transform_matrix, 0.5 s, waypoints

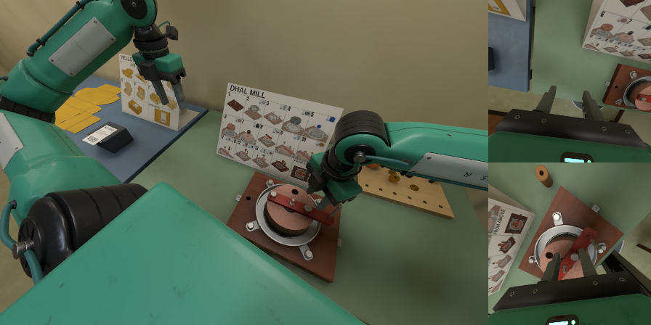R 395 2 159, 0 0 -100, -62 -78 0, 38. L 367 461 300, 0 0 -100, 17 -99 0, 53. Base. Camera 117 46 548, 54 36 -76, 56 -83 0
right matrix: 0.783 -0.622 0.005 0.395 -0.622 -0.783 -0.001 0.002 0.005 -0.002 -1.000 0.159; gripper: 0.038
left matrix: 0.985 0.172 0.002 0.367 0.172 -0.985 -0.004 0.461 0.002 0.004 -1.000 0.300; gripper: 0.053
base: 0.000 0.000 0.000

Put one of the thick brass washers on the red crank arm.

right matrix: 0.864 -0.504 -0.003 0.577 -0.504 -0.864 -0.001 -0.070 -0.002 0.002 -1.000 0.144
left matrix: 0.985 0.172 0.001 0.368 0.172 -0.985 -0.003 0.460 0.001 0.003 -1.000 0.300
